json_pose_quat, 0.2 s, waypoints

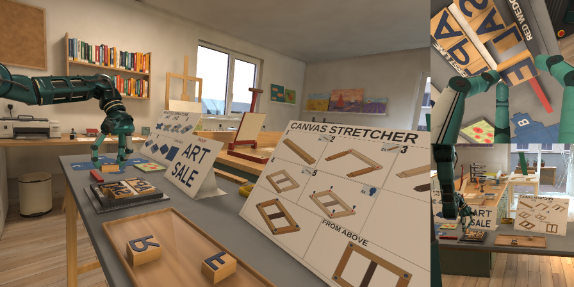R 357 211 95, 0 -1 -100, -91 40 0, 37, tips 0 -12 154, 48 28 154, -11 6 153. Base. Camera 635 -498 271, 4 99 -14, 100 -3 7
{"arm": {"position": [0.357, 0.211, 0.095], "rotation": [0.003, 0.546, -0.838, 0.003], "gripper": 0.037, "thumb": [0.000, -0.012, 0.154], "index": [0.048, 0.028, 0.154], "middle": [-0.011, 0.006, 0.153]}, "base": [0.000, 0.000, 0.000]}

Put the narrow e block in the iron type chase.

{"arm": {"position": [0.357, 0.211, 0.084], "rotation": [0.001, 0.545, -0.839, 0.002], "gripper": 0.022, "thumb": [0.000, -0.010, 0.153], "index": [0.037, 0.021, 0.154], "middle": [-0.008, 0.004, 0.152]}}
